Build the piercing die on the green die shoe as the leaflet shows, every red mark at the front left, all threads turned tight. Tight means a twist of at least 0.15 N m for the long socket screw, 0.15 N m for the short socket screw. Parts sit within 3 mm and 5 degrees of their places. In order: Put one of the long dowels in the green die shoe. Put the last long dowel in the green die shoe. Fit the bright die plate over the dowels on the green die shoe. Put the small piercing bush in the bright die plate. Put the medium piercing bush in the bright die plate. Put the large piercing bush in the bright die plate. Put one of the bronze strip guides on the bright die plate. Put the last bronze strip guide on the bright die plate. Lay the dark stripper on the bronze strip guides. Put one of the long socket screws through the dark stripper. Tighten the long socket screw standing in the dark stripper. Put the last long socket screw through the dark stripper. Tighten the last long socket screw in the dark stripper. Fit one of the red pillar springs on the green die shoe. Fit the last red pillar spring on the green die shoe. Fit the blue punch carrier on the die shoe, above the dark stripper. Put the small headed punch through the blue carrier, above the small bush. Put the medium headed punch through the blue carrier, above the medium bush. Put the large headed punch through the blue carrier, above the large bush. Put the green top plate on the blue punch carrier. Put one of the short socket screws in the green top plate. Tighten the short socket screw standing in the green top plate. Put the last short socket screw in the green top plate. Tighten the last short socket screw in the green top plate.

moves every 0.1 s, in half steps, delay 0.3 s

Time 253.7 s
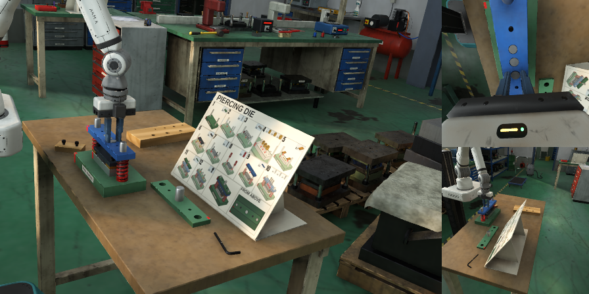C521 R435630570498600501583501556031e389491569

R500482500
R502464498500500500540
R516452490500500500540
R535448481500500500540
R561454468500500500536
R581468458
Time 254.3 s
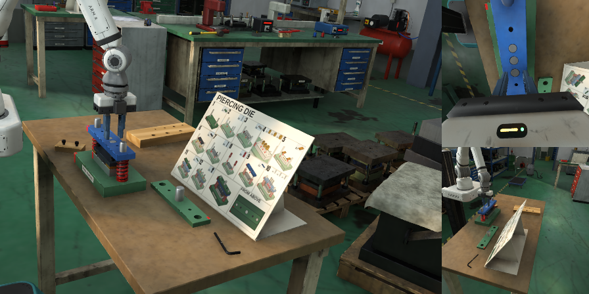C521 R436625570498600501583501556033e384488569

R591486453
R593498451
R591514453498500498500
R589528453
R585544456
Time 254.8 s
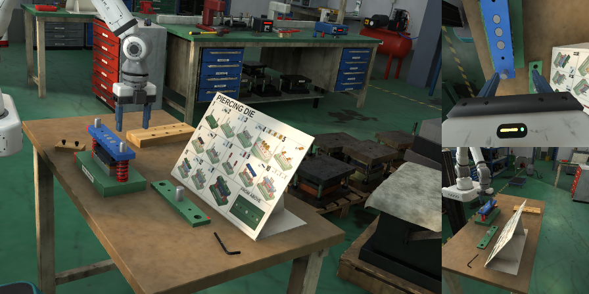C521 R458616559498600501583501556074e392493564

R581554458
R575562462500500498500
R567566466
R551566473
R537560481
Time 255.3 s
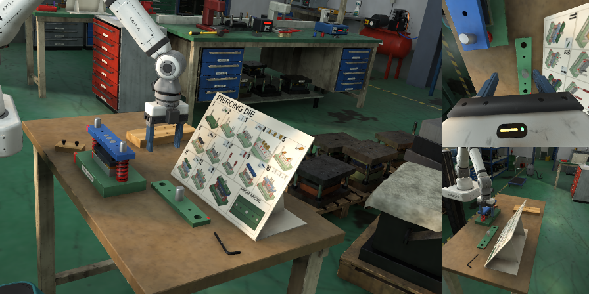C521 R480628547498600501583501556074e411509557

R518548491
R506536498
R500518500
hold
hold
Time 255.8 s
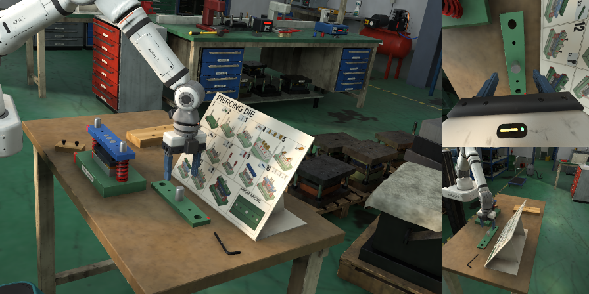C521 R489643542498600501583501556074e421522554

hold
hold
R500516500
R500532500
R500540500
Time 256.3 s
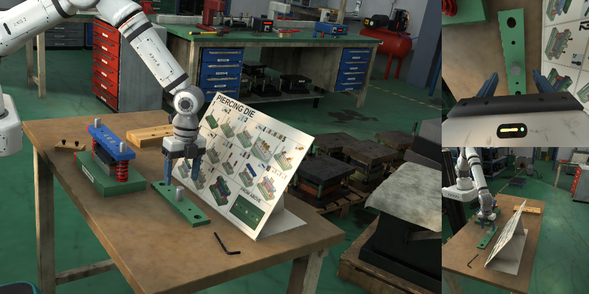C521 R489644542499600500583501556074e421522554

R500542500
R498544500
R500544500
R500538500
R500532500
